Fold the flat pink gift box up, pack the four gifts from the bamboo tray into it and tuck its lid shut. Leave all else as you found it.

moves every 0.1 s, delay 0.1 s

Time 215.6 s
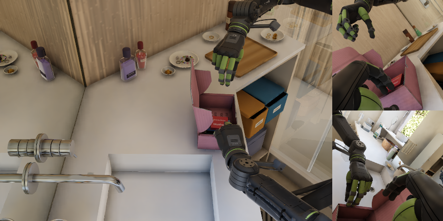C543 R551661467489592463455463419046t515516624i524578626m506577625r490540566l479539559e613629563 L552697437496581558506559419027t515474624i524432625m506432625r490460566l479461560e594656330

Re498474502
Re498475501
Re498476499 Le500500500
Re498475499
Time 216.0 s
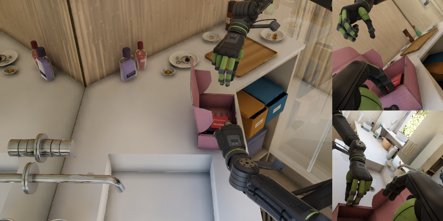C543 R551660467489592463455463419047t515516624i524578626m506577625r490540566l479539559e612618564 L552697437496581558506559419027t515474624i524432625m506432625r490460566l479461560e594655329

Re497478497
Re497477496
Re497478495
R501497499500500501500e497480495
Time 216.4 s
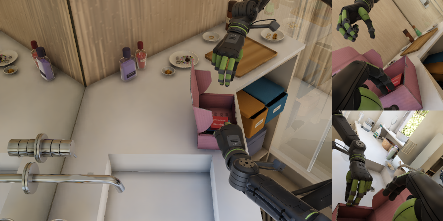C543 R551661467490592463454463419047t515516624i524578626m506577625r490540566l479539559e611608562 L552697437496581558506559419027t515474624i524432625m506432625r490460566l479461560e594656329

Re497483495
R501499500e497486495
R501497501499501500500t500503500i500498500m500499500e500485496
R501488503495506502500t500502500
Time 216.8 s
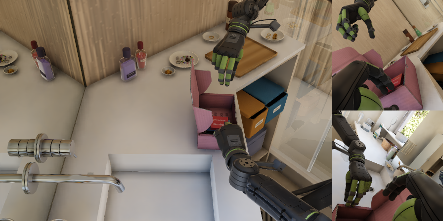C543 R551660467489592462454462420046t515516624i524577626m506577625r490540566l479539559e610601560 L552697437496581558506559419027t515474624i524432625m506432625r490460566l479461560e594656329

R500479504492512503500
R498478503493515503500t501506499i500497499m500497499r500500499
R495482502495517504500t500501500i500498500m500499500r499500500
R492486500496517505500t500505499i500497499m500497499r500500499
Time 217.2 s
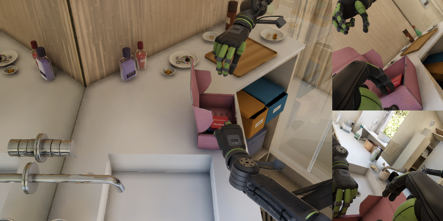C543 R549652468475587457440452436039t515521624i524574625m506575625r490540565l479539559e615590559 L552697437496581558506558419027t515474624i524432625m506432625r490460566l479461560e594656329

R490489500497517505500t500499500i500501500m500500501r500500501e495471482
R488491500499518505500i500499500m500499500e492476481
R488493500500518504500t500499500i500501500e488481479
R488495499500517504500t500504500i500497500m500498499r500500499l500500499e485486478
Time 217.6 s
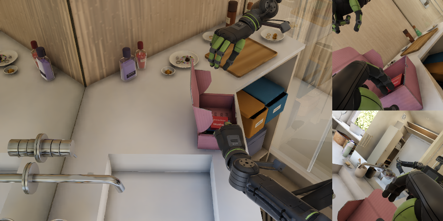C543 R543648468459584464429446455038t515521624i524574625m506574625r490540566l479539559e612579551 L552697437496581558506559419027t515474624i524432625m506432625r490460566l479461560e594656329

R487495498500517505500t500500501i500500501m500499500r500500499l500499500e482491478
R486496498501518505500t500504500i500498500m500498500e480496479
R486496498501518505500t500499500i500499500m500500501r500500501e479501480
R486497498501518505500t500499500i500500499e477506480
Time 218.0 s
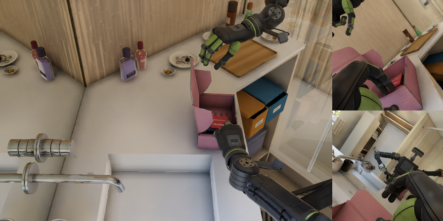C543 R536647468445581478424441474034t515523624i524572625m506573625r490540565l478539559e604577542 L552697437496581558506559419027t515474624i524432625m506432625r490460566l479461560e594656329

R486497498501518505500i500501500e476509480
R486496498500518505500e477511481
R487496499500518504500m500499499e477513480
R487497499500517504500i500499500e479509476
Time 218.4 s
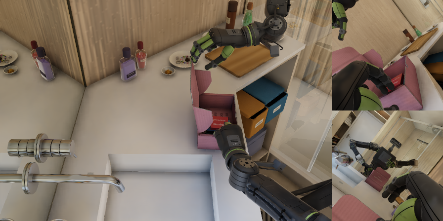C543 R528645468436577495423436495037t515522624i524573625m506573626r490540566l478539559e594581533 L552697437496581558506559419027t515474624i524432625m506432625r490460566l479461560e594656329

R488497498500515505500m500499500
R494498499500509503500
R499498500500503501500
R501498502
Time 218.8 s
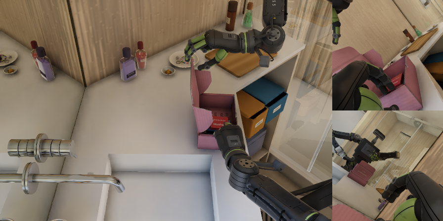C543 R525645467433574504426433505036t515521624i524572625m506572626r490540566l478539559e589583526 L552697437496581559506559419027t515474624i524432625m506432625r490460566l479461560e594656329

hold
hold
hold
L501499500
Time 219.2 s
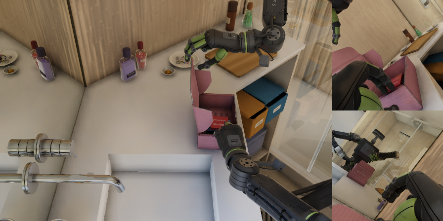C543 R525645468433574504426433505036t515521624i524572625m506572626r490540566l478539559e589583526 L552697437496581558506559419027t515474624i524432625m506432625r490460566l479461560e594656329

L502498500
hold
hold
L501499501
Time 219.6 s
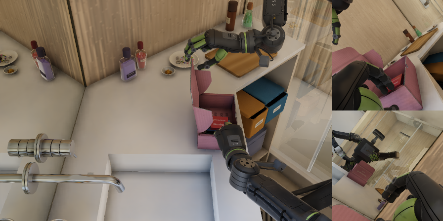C543 R525645468433574504426433505036t515521624i524572625m506572626r490540566l478539559e589583526 L552697437496581558506559419027t515474624i524432625m506432625r490460566l479461560e594655329

L501501501
L501504501
L501505501
L501507500m500501500
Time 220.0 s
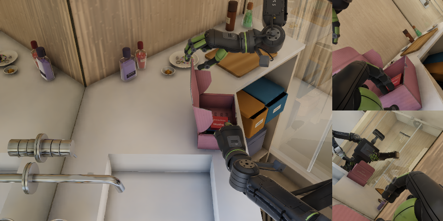C543 R525645468433574504426433505036t515521624i524572625m506572626r490540566l478539559e589583526 L552698437496581559505559420027t515474624i524432625m506431625r490460566l479461560e594656330

L501507500
L501507501m500503500
L501507501i500501500
Lm500504500
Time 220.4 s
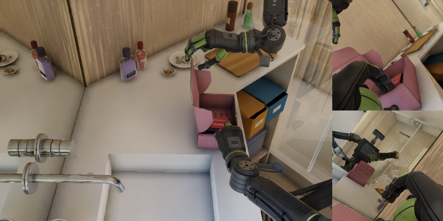C543 R525645468433574504426433505036t515521624i524572625m506572626r490540566l478539559e589583526 L552698437496580560505560420028t515474624i524432625m507430625r490460566l479461560e595657330

L501507501i500502500m499505500
hold
Lm499506501
R501507502501500503500 L501508501
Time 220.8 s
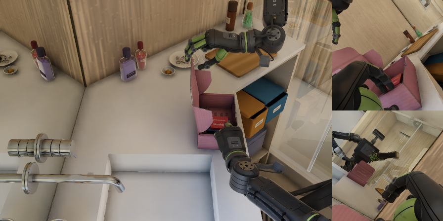C543 R525645468433574504426433505036t515521624i524572625m506572626r490540566l478539559e589583526 L552698437496580560505560420028t515474624i524432625m506430625r490460566l479461560e595657330

R500519503501500507500 Lm500507501
R500526503500501509500e483535497 Li499502500
R500526503500501508500e485541502
R500524502500500507500e489539504 Lm499507500
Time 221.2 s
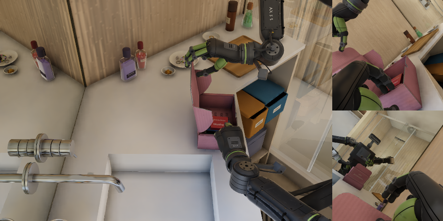C543 R524654468425566506434425505036t515521624i524572625m506572626r490540566l478539559e583596526 L552698437495580560505560420027t515474624i523433626m507431626r490460566l479461560e595657330

R500520502501500506500e492536503
R500514502501500504500e496525504
Lm499507499
Lm499507499
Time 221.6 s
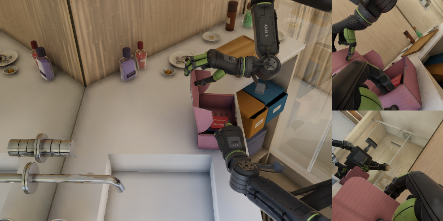C543 R524660469421562506439421504036t515521624i524572625m506572626r490540566l478539559e581607527 L552698437496580560505560420027t515474624i523433626m506432626r490460566l479461560e595657330

R501499500t500501500i500499500m500498500 Li500501499
Rt500505500i500495500m500495500 Lm500508499
Rm500495500 Li501500499
Rt500505500i500495500m500494500
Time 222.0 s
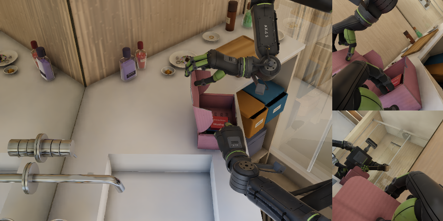C543 R524660468421562506439421504029t515525624i524569625m506568626r490540566l478539559e581607527 L552698437496580560505560420027t515474624i523433625m506432625r490460566l479461560e595657330

Rt500505500i500501500m500494500
Rt500505500i500501500m500494500 L501509500
Rt500506500m500494500 Li500500501m499509499
Rt500506500m500499500
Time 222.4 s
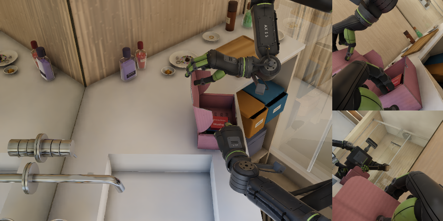C543 R524660468422562506438421504024t515527625i524570626m506562626r490540566l478539559e581607527 L552698437496580560505560420027t515474624i524433625m507432625r490460566l479461560e595657330

Rt500507499i500499500
Rt500509499m500500499
Rt500509499
Li499500500
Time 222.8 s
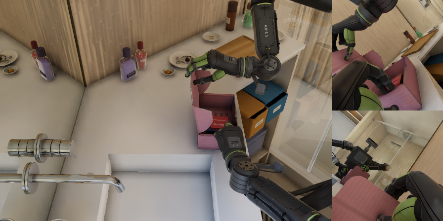C543 R524660468422562506438421504022t515530625i524570626m506563626r490540566l478539559e581607527 L552698437496580560505560420027t515474624i524433626m506431626r490460566l479461560e595657330

Rt500509499 Lm499510499
Rt500510499
hold
Lm500510498
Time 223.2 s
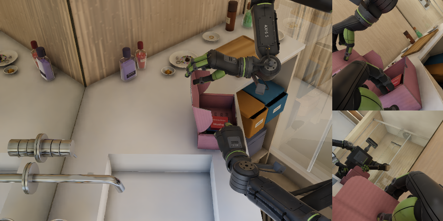C543 R524660468422562506438422504020t515531626i524570626m506563626r490540566l478539559e581607527 L552698437496580560505560420027t515474624i523433626m506432626r490460566l479461560e595657330

Rt502522493i499491498m500491497r500500498l501501499
Rt504536484i498483495m499484493r500500497l501501498
Rt506544476i497478493m499480490l501501497 Li501500500
Rt506538479m499481490r500500497 Lm499510498
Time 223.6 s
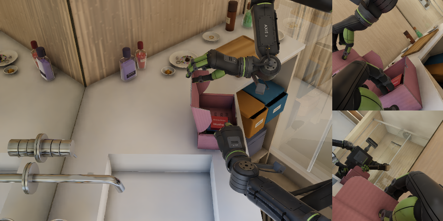C543 R525660468422562506438422504005t515542624i523564624m507560625r490540564l479540557e581606527 L552698437495580560505560420027t515474624i523433626m506432626r490460566l479461560e595657330

Rm498481489r500500497l500500498
Rt505531482m496481489r500500497l500500498
Ri498487496r500500497l500500498 Lm500511498
Rm495481489r500500497l500501498
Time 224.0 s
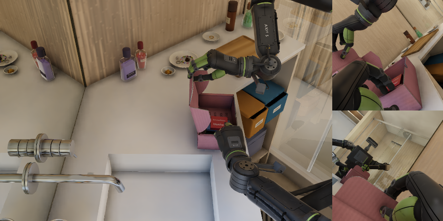C543 R525660468422562506438422504001t516544623i523561624m509559625r490540561l479540555e581606527 L552698437495580560505560420027t515474624i524433626m506432626r490460566l479461560e595657330

R503503501500500503500e499508502
R509508501500500504500r500501497l500501498e499522503 Lm499511497
R514512502e500527505
R518515502t506528484i499486495l500501498e501527507
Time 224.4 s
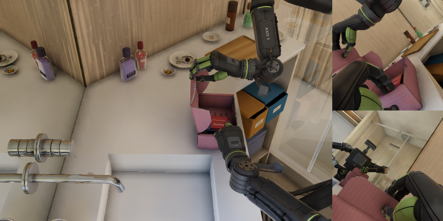C543 R528662468420559505441420504000t514548621i522561624m502560625r490541557l478541552e581613529 L552698437495580560505560421027t515474624i524433626m506432626r490460566l479461560e595658330

R518517502500501498500t506525486m503479488r499501499e502527506
R516522502e503530507 Li499500500
R511522502500500496500t505525484m503481490r500502499e503524504
R505516501e501512501 Lm500512497
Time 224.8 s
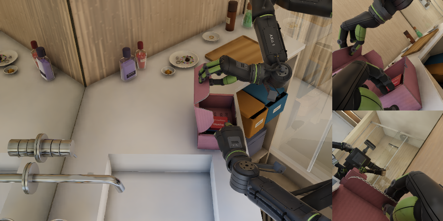C543 R534666468420560506440420505000t516548621i523561624m505561625r490542556l478542551e582622531 L552698437495580560505560420027t515474624i523433626m506432625r490460566l479461560e595657330

R501511501t504528482i498488495m500481491e500505499
Re500503499
hold
hold
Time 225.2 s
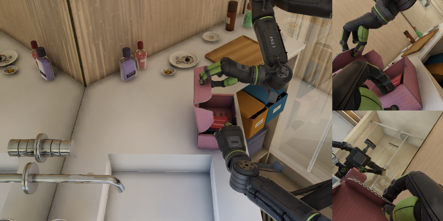C543 R534666468420559506441420505000t516549621i524561623m510562625r490543556l478542551e582623531 L552698437495580560505560420027t515474624i523433626m506432625r490460566l479461560e595657330

R502509500t504527483i498488496m495479490
R505508500501499495500t502514493i499494498m497490496e502505503
R508507500501499493500t500499500i500501500m499500500e504507506
R510507500500500493500t500498500i500502500m499502500
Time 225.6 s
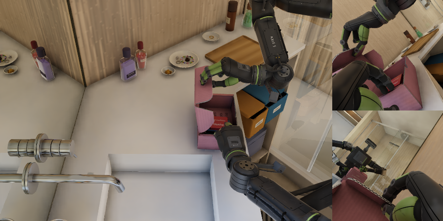C543 R536666468422562506438421505000t516548621i524563624m510564625r490543556l478542551e583624533 L552698437495580560505560420027t515474624i523432626m507432625r490460566l479461560e595658330

R510507500500500493500t500499500i499500500m501500500
R508509500500500491500t500498500i500501500m501500499
R507511500499500490500t500497500m500500499
R507515500499499489500t499480502i500510501m499505499r500498503l500500502
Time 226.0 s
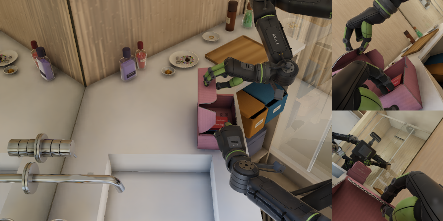C543 R540668468428569506431428506010t516544622i525568624m512571626r490543556l478542551e583624534 L552698437495580560505560420027t515474624i523432626m507432625r490460566l479461560e595657330

R506515500500499488500t499477502i499510501m497501499r500498506l500499503
R506505500500500487500t499472501i499513500m495503499r500499504l501497504e501491504
R505492500499500486500t499486501i499513500m495500499r500499503l501498505
R503485501499500485500t500495500i500505500m496500499r500500502l500500503
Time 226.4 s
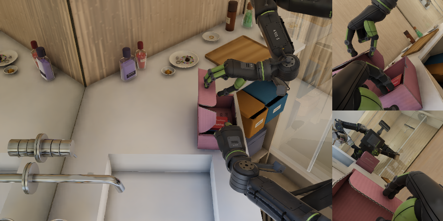C543 R542669467441580504420440506049t515517624i524583625m508580625r490541561l479539555e584621536 L552698437495580560505560420027t515474624i523432626m507432625r490460566l479461560e595658330

R501482502499500486500t500498500i500499500m496502499l500500503
R498481502499500486500t500499500i500493500r500500502
R496481501499499486500t500496501i500497501m497504500r500500502l500500502e506478506
R494483500499500487500m501502501e504480504 Lm499512498
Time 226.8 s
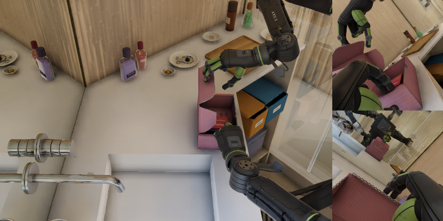C543 R542662468459591503409459506051t515515624i523580625m504582624r491540563l478539558e587612540 L552698437495580560505560420027t515474624i523432626m507432625r490460566l479461560e595658330

R492486500499500488500t500495500i500503500m502502501r500500502l501500501e504484504
R491489501498500488500m503500501
R491492502498500488500t500495499i500505499m502502500r500500502
R490494502499500488500t500496500i500504500m501502500
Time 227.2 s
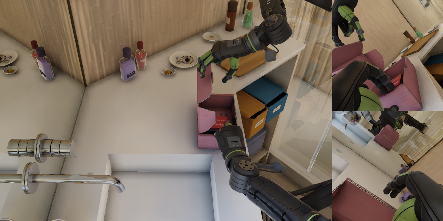C543 R539657467477597502403477507059t515510624i524583625m506584625r491540565l479539559e588607541 L552698437495580560505560420027t515474624i523432626m506432626r490460566l479461560e595658330

R490498502499500488500t500495500i500505500m500505500
R490501501499500488500 Lm499512497
R490505501499500488500t500495500i500504500m500505500
R492510501499500488500i500504500
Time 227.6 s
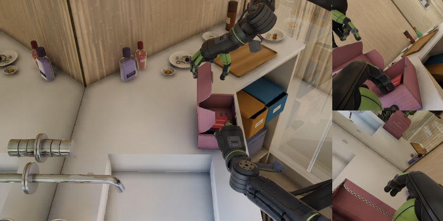C543 R535658468495600500400495508069t515505624i524589625m506589625r491540566l479539559e587606539 L552698437495580560505560420027t515474624i523432626m506432625r490460566l479461560e595658330

R494515501499500488500t500495500i500505500m500504500
R498521501499500489500e496507496
R501524501499500491500
R502515501499500495500
